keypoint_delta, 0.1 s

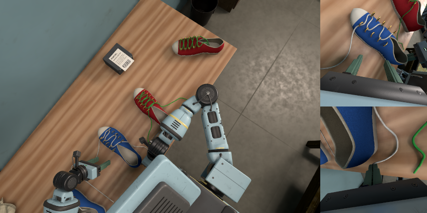R -54 1136 -78, -28 88 -38, 53 48 70, 1. L -266 1078 -64, 46 83 31, 88 -42 -19, 62. Base. Camera 1175, 1 98 19, 100 -1 0

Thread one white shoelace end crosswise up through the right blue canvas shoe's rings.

R496513495502502503497497496 L513493478487510510482507486 B500500500
